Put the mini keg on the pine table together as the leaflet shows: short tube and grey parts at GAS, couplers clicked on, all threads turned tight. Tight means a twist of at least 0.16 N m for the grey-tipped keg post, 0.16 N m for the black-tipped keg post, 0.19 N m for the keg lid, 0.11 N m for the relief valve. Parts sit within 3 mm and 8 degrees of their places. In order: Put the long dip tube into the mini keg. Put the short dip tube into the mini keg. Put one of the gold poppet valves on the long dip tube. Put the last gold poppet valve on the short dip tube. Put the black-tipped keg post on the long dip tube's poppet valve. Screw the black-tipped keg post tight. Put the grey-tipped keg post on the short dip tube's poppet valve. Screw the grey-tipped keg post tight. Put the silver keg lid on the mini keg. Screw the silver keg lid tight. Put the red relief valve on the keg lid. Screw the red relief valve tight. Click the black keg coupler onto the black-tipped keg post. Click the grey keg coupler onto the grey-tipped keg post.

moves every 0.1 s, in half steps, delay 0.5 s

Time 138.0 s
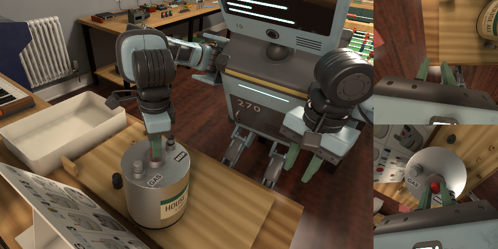C537 R484604357500600500491500600022e467561431 L561592334499600499436500576030e637556331

R499502498498612501500e508482504
R499502498498612501500
R499504498498614501500
R499504498498612501500
R499504498498612501500e510478505
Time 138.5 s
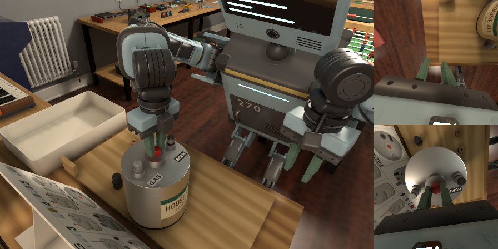C537 R484604357500600500581500559022e468557431 L561592334499600499436500576030e637556331

R499504498500612503500
R499504498501612502500
R499504498500610500500
R499504498500610503500
R499504498501612502500e518476500
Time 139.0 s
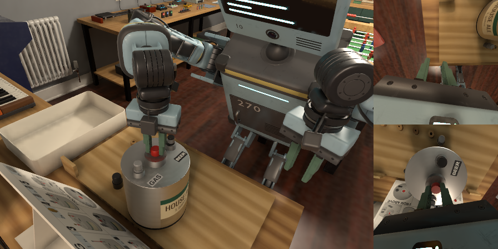C537 R484604357500600500592500460022e470552432 L561592334499600499436500576030e637556331

R499504498500612500500
R497504500501614502500
R497506500501614502500
R497506500501612502500
R497506500501604502500
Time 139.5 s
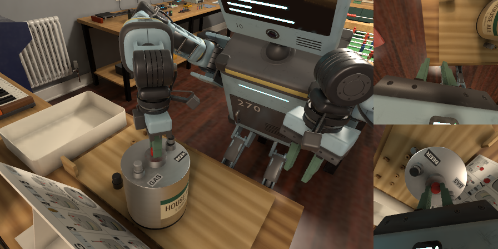C537 R485604357501600500513500401022e474547433 L561592334499600499436500576030e637556331

R498506501500566500500
hold
hold
hold
R500500500500500500500
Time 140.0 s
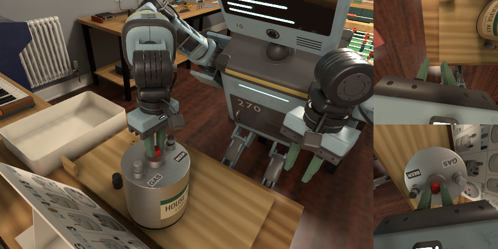C537 R485604356500600500422500437022e478542433 L561592334499600499436500576030e637556331

hold
hold
hold
R500500500500500500513
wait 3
R500502500500480500500e487514498
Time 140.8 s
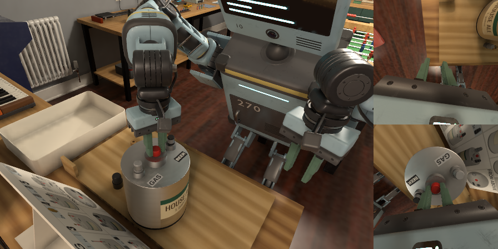C537 R485604356500600499416500446022e478541434 L561592334499600499436500576030e637556331

R500502500501436502500e466542494
R497504500501400502500
R497502500500386500500
R500500500502384499500
R500498500500384500500
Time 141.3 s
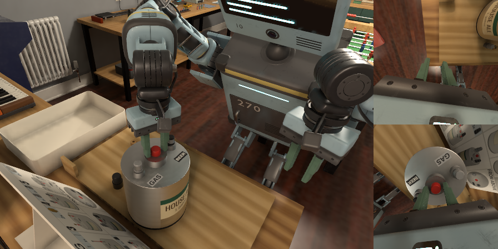C537 R485604356500600499419500442035e477542433 L561592334499600499436500576030e637556331

R500500500500382500500
R500500500500384500500
R500500500500382500500
R500498500500384500500e495512497
R500500500501384502500
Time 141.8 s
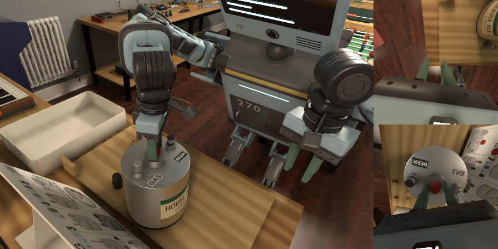C537 R484605357500600500506500400035e471551433 L561592334499600499436500576030e637556331

R502498499501382502500
R500500500502384499500e496510498
R500500500502390499500
R500500500500390500500e497506500
R500500500500388500500
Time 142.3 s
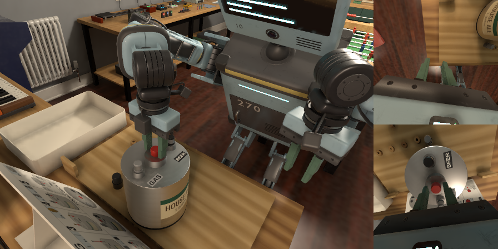C537 R484604357500600500591500458035e469556432 L561592334499600499436500576030e637556331

R500498500500386500500
R500500500500384500500
R500500500500384500500e496510498
R500500500501384502500
R500498500501384502500
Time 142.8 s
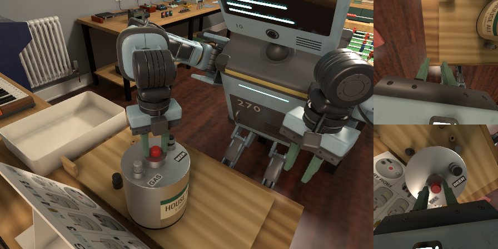C537 R484604357500600500582500557035e468559431 L561592334499600499436500576030e637556331

R500500500502384499500
R499500498502384499500
R499500498500382500500e499508496
R500500500501382502500
R501500502501384502500
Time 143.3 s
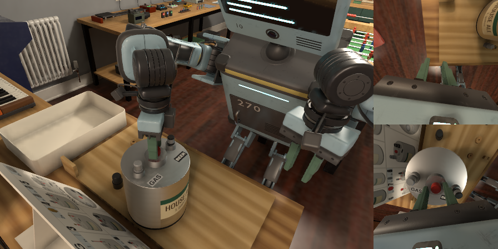C537 R484604357500600500488500599035e466562430 L561592334499600499436500576030e637556331

R502500499500396500465
R500500500500436500500
hold
R498500501
R498500501500510500500
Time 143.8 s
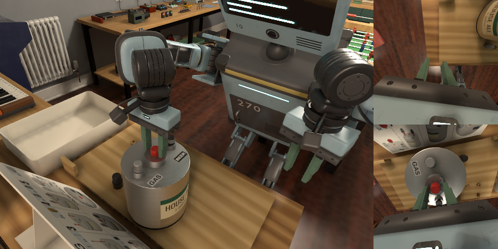C537 R484604357500600500407500536035e466566429 L561592334499600499436500576030e637556331

R498500501500554500500e501490504
R498500501500598500500
R500500500500618500500
R500500500500620500500
R501500502499622498500e502482506
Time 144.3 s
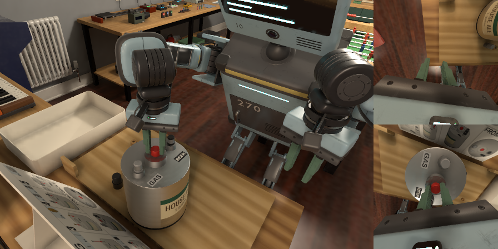C537 R484604356500600500401500511023e466567429 L561592334499600499436500576030e637556331

R500502500499622498500
R502502499500622500500
R502502499498620501500
R502502499497620500500
R502502499497622500500e504484505
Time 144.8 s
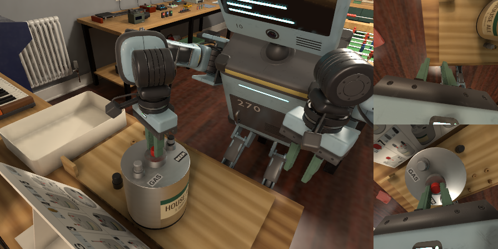C537 R484604357500600500457500590022e466563430 L561592334499600499436500576030e637556331

R500502497498622501500
R500502497498620501500
R500502497498620501500
R499502496498622501500e508478506
R499502496498622501500
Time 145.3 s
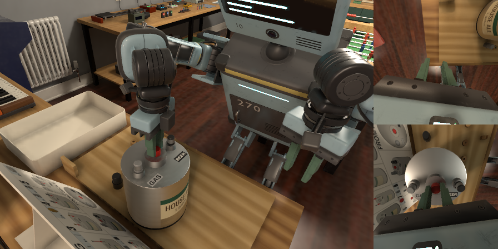C537 R484604357500600500562500578022e467560431 L561592334500600499436500576030e637556331

R497502497498620501500
R497502497498620501500
R497502497500622503500
R496504498500622503500
R496504498500622503500e514476504
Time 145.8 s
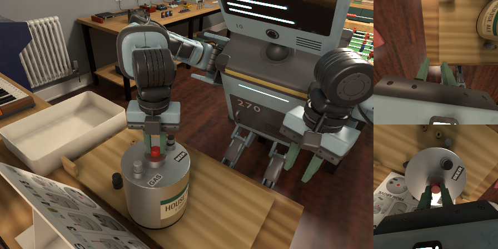C537 R485604357501600501598500478022e469555432 L561591334499600499436500576030e637556331

R496504498500620503500
R496504498500620503500
R496504498501622502500
R496504501501622502500
R496504501501620502500e518474503
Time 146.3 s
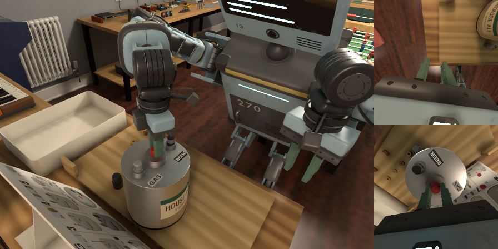C537 R485604357501600500524500403022e471551433 L561592334499600499436500576030e637556331

R496504501501610502500
R497504503501566502500
R497504503500524500500
hold
hold
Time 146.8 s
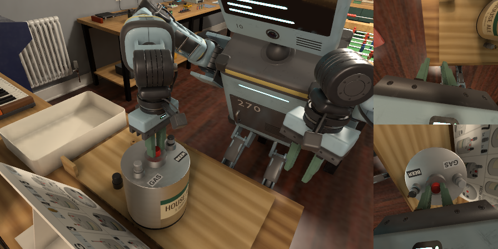C537 R485604356501600500423500436022e475545433 L561592334499600499436500576030e637556331

R500500500500500500500
hold
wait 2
R498500501500500500513
hold
hold
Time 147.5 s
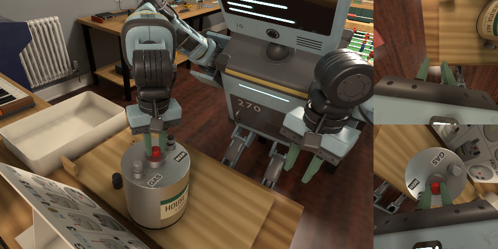C537 R485604356501600499407500462022e477543433 L561592334499600499436500576030e637556331

hold
R500500500500492500500
R500502500501452502500e483524496
R498504501501408502500
R497504500502384499500
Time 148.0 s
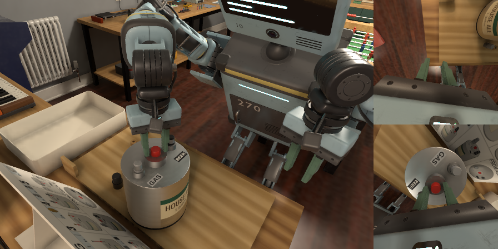C537 R484604356501600499407500462035e477543433 L561592334499600499436500576030e637556331

R500500500500380500500
R500500500500380500500
R500500500500380500500
R502500499500380500500
R500500500500378500500e493512498
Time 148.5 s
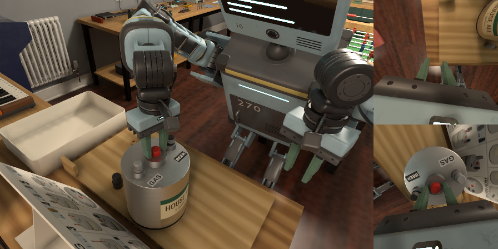C537 R484604357500600500443500418035e473548433 L561592334499600499436500576030e637556331

R500500500501378502500
R500500500501380502500
R500500500500386500500
R500500500502390499500e497508497
R500500500502390499500
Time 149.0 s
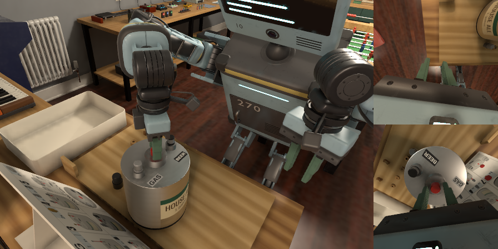C537 R484604356500600500549500413035e470554432 L561592334499600499436500576030e637556331

R502498499500384500500
R500500500500380500500e494512500
R500500500500380500500
R502500499500380500500
R502500499500380500500
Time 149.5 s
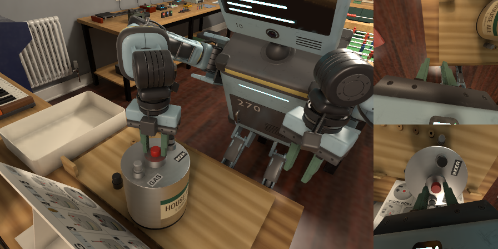C537 R484604357500600500600500499035e468557431 L561592334500600499436500576030e637556331

R500500500501378502500e497510497
R500500500501378502500
R500500500502378499500
R500502500502378499500
R499500498500380500500e499506498
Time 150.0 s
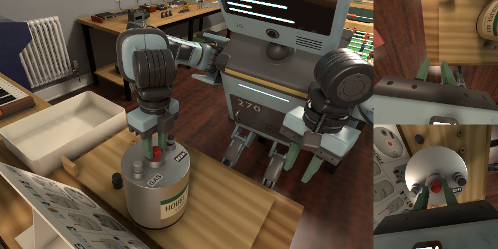C537 R485604356500600500545500589035e467562430 L561592334499600499436500576030e637556331

R500500500501380502500
R500498500501380502500
R500500500500380500465
R500500500500410500500
R500502500500458500500
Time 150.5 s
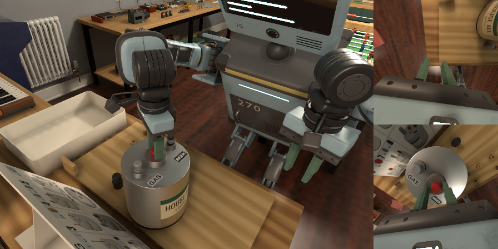C537 R484605356500600500439500579035e466565430 L561592334500600499436500576030e637556331

hold
hold
R500502500500532500500
R500502500500580500500
R500502500500612500500e502484506
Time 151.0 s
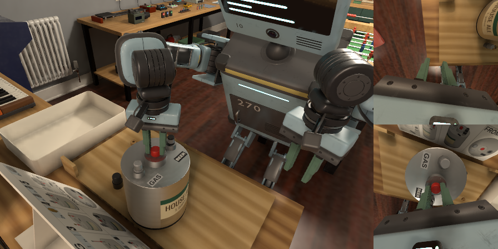C537 R484604356500600500400500506023e465567429 L561592334499600499436500576030e637556331

R503502500500620500500
R503502500500620500500
R503502500499620498500
R503502500499620498500
R504502499500618500500e505484503
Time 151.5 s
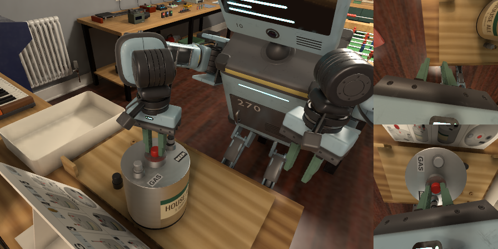C537 R484604356500600500414500551023e466566429 L561592334499600499436500576030e637556331

R503502497500622500500
R503502497499622498500
R503502497497620500500
R505502496497622500500
R503502495497622500500e507482502
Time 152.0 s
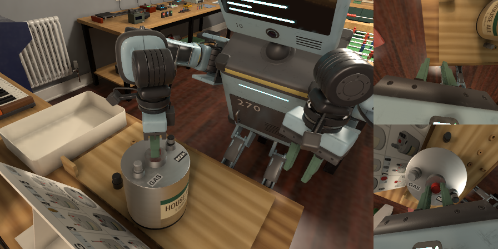C537 R484604357500600500508500600023e466562430 L561592334500600499436500576030e637556331

R503502495497620500500
R502504496498622501500
R500504494498620501500
R500504494498620501500e510480502
R500504494498620501500
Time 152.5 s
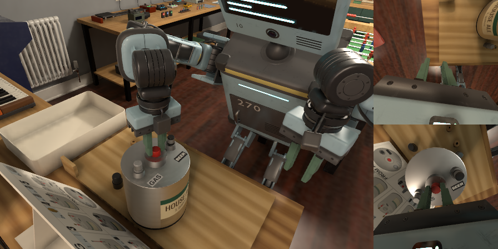C537 R484604357500600501593500536023e468559431 L561592334500600499436500576030e637556331

R499504496498622501500
R499504496500620503500
R497504497500622503500
R497504497500622503500e515476503
R497504497501622502500
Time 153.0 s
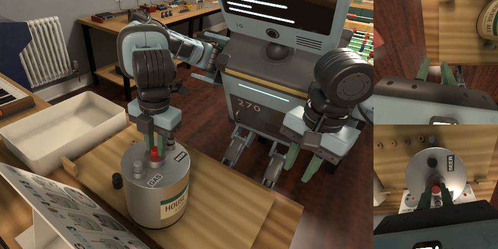C537 R485604357501600501574500432023e470554432 L561592334499600499436500576030e637556331

R499504498501620502500
R497506500501620502500
R498506501501620502500
R498506501501590502500
R498506501500544500500
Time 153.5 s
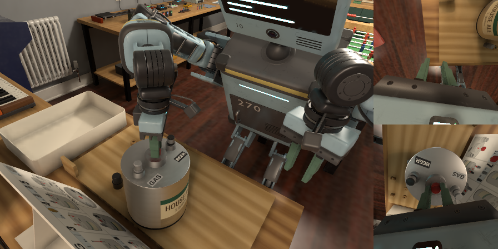C537 R485604356501600500471500404023e473549433 L561592334499600499436500576030e637556331

hold
hold
R500500500500500500500
hold
hold
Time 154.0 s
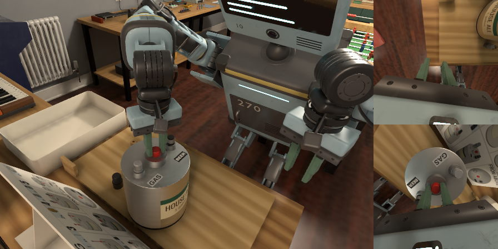C537 R485604356500600499409500458023e475545433 L561592334499600499436500576030e637556331

hold
R500500500500500500512
hold
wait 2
R500500500500494500500
R498502501501460502500
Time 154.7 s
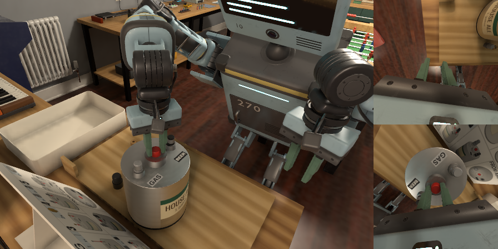C537 R485604356501600499409500459024e475545433 L561592334499600499436500576030e637556331

R498504501501420502500
R500504500500400500500
R502502499500396500500
R500500500500396500500
R500500500502396499500
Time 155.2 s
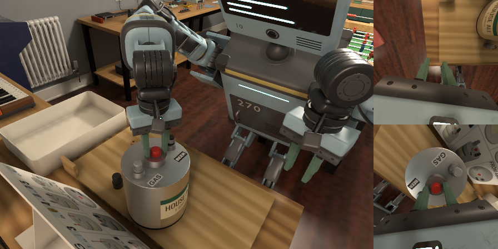C537 R485604356500600500411500455035e475546433 L561592334499600499436500576030e637556331

R500500500500398500500e495510497
R502500499500396500500
R500498500500396500500
R500500500500396500500
R499500498500396500500
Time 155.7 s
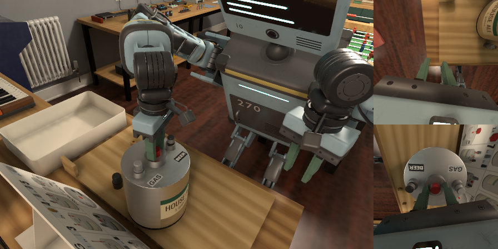C537 R485605356500600500482500402035e471551432 L561592334499600499436500576030e637556331

R500500500501400502465
R500500500500436500500
R500500500500474500500
hold
R502500499500504500500
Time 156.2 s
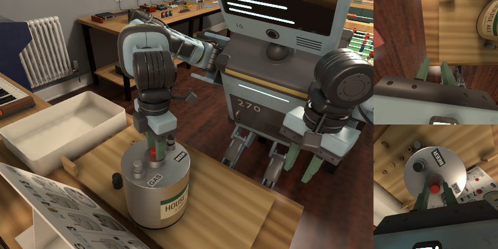C537 R485605356500600500570500429035e469556431 L561592334499600499436500576030e637556331

R502500499499534498500
R502500499499570498500e507484502
R502500499500588500500
R502500499500592500500
R503502497499592498500
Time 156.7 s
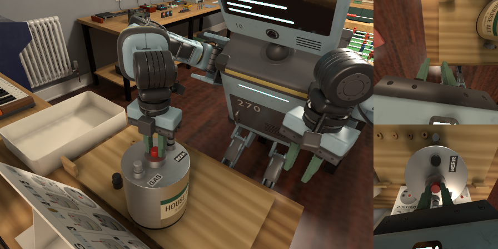C537 R484605356499600500592501461023e469557431 L561592334499600499436500576030e637556331

R503502497497592500500
R503502497498588501500
R503502497500582500500
R503502497499568498500e508484504
R503502497497556500500
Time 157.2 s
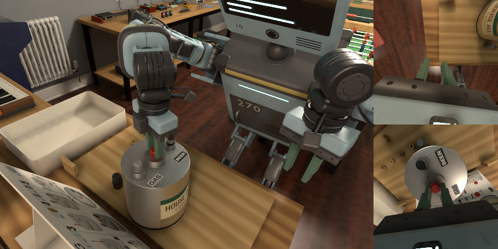C537 R484605357500600501548501412023e470553432 L561592334500600499436500576030e637556331

R503502497498544501500
R503502497500532500500
R503502497499520498500
hold
hold
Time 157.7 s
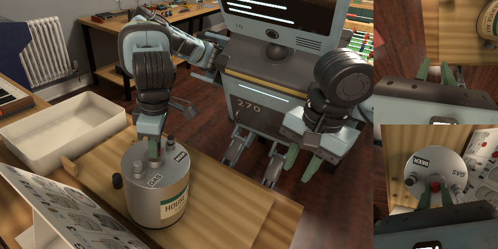C537 R484605357500600501478501402023e472550432 L561592334499600499436500576030e637556331

R502502496498504501500
R502502496498508501500
R502502496497508500500
R502502496497508500500
hold
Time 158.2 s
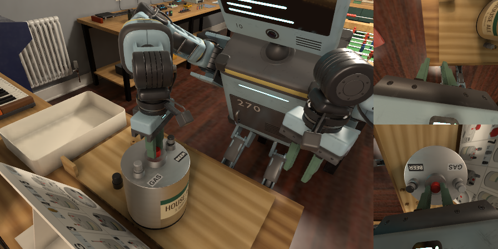C537 R484605357500600501459501409023e473549432 L561592334500600499436500576030e637556331

R502502496499504498500
hold
hold
hold
R502502496498506501500
